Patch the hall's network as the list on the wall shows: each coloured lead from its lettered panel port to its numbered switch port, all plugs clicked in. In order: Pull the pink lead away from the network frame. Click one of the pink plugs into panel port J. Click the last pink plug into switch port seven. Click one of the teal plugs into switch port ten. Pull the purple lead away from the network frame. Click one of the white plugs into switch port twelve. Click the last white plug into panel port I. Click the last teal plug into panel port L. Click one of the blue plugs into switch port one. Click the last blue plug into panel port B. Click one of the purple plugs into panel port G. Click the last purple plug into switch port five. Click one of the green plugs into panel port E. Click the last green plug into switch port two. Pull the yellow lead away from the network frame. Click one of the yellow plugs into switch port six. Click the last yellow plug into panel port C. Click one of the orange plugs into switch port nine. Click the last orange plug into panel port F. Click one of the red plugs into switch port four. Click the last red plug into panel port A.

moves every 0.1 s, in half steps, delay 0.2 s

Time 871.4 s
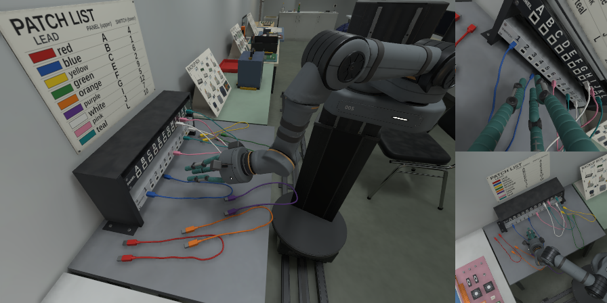C539 R470617375416545531458411515023e551526357

R450538529
R470520513
hold
hold
hold
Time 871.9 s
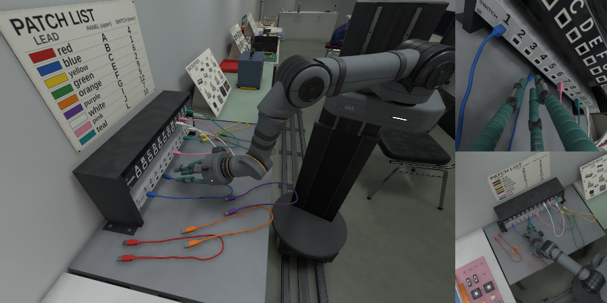C539 R459627384417545533457411516023e540539364

R489514512
R478528523498498500500
R472532528
R469528525498496500500
R468522519
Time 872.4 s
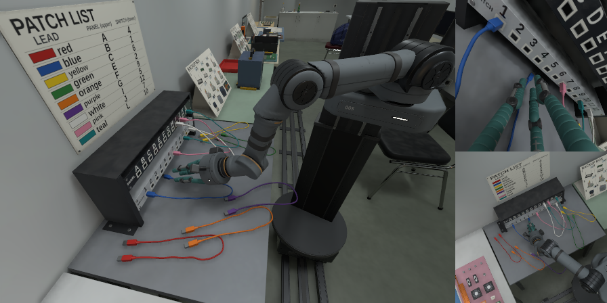C539 R456631387417546532457411516023e538541366

R469516517499498498500
R468512513
R470512511500498500495
R482510506
hold
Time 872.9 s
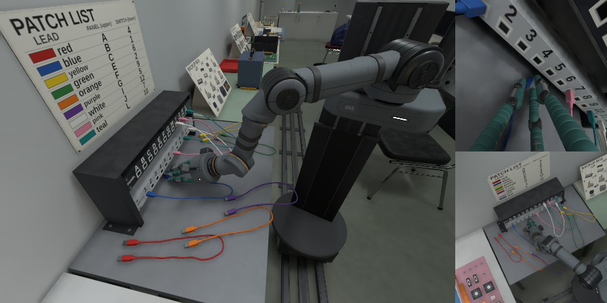C539 R446636392417546530456411516022e532548372

hold
hold
R500502500
R500502500500500500482
hold
